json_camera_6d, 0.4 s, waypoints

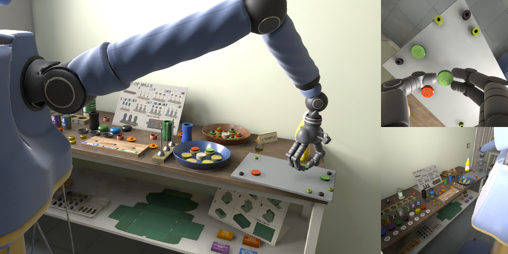R 441 157 1247, -5 95 32, -91 9 -40, 27, tips 0 -26 159, 15 23 160, -15 24 160. Base. Camera 577, 5 -95 -32
{"arm": {"position": [0.441, 0.157, 1.247], "rotation": [0.410, 0.314, -0.856, -0.911, 0.091, -0.403], "gripper": 0.027, "thumb": [0.000, -0.026, 0.159], "index": [0.015, 0.023, 0.160], "middle": [-0.015, 0.024, 0.160]}, "base": [0.000, 0.000, 0.000]}

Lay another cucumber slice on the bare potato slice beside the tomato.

{"arm": {"position": [0.361, 0.117, 1.263], "rotation": [0.597, 0.284, -0.750, -0.801, 0.156, -0.578], "gripper": 0.025, "thumb": [0.000, -0.025, 0.158], "index": [0.015, 0.022, 0.160], "middle": [-0.015, 0.023, 0.160]}, "base": [0.000, 0.000, 0.000]}
